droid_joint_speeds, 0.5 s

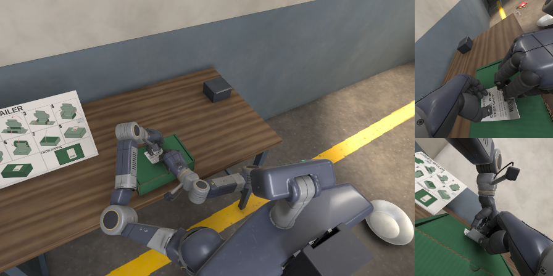R joints -7 52 -70 95 -32 -84 70, 534 120 111, 74 8 -67, 66 7 74, 0, tips 14 42 123, 20 51 124, 2 52 125, -12 45 119, -27 50 109. L joints 29 79 -58 63 86 -83 -36, 604 123 94, 0 0 -100, -42 91 0, 24, tips 15 -27 124, 21 -66 125, 4 -67 125, -13 -67 121, -28 -69 109. Torso joints 426. Base. Camera -127 404 1085, 53 -40 -75, -51 -86 9

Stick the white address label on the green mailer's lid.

[0.01, 0.00, 0.00, 0.00, 0.00, 0.01, 0.00, 1.00, 0.000, 0.000, 0.000, 0.000, 0.000, 0.000, 0.000, 0.000, 0.000, 0.000, 0.000, 0.000, 0.000, 0.000, 0.000, 0.00, 0.00, 0.00, 0.00, 0.00, 0.00, 0.00, 0.75, -0.002, 0.001, 0.000, 0.000, 0.000, 0.002, 0.000, 0.002, 0.002, 0.000, 0.000, 0.000, 0.000, 0.000, 0.000, 0.000, 0.000, 0.000, 0.000]
